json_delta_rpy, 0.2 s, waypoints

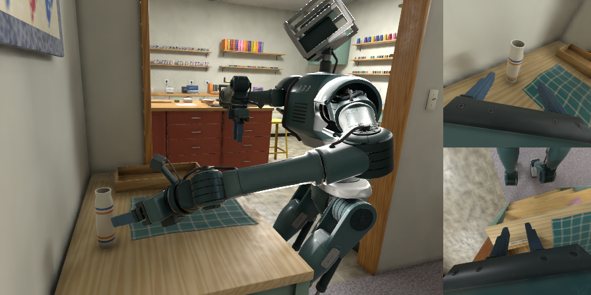R 308 -103 1005, -1 0 -100, -16 99 0, 33. L 617 398 944, 74 -49 -46, -57 -82 -3, 90. Base. Camera 503 987 1245, -12 -96 -25, -99 11 4

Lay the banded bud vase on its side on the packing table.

{"right": {"position": {"x": 0.3, "y": -0.6, "z": 0.5}, "rotation": {"roll": 0.4, "pitch": 0.0, "yaw": 0.1}}, "left": {"position": {"x": 3.1, "y": -1.7, "z": -4.1}, "rotation": {"roll": -1.4, "pitch": 0.3, "yaw": 2.5}}, "base": {"forward": 0.0, "left": 0.1, "turn_left": 0.0}}
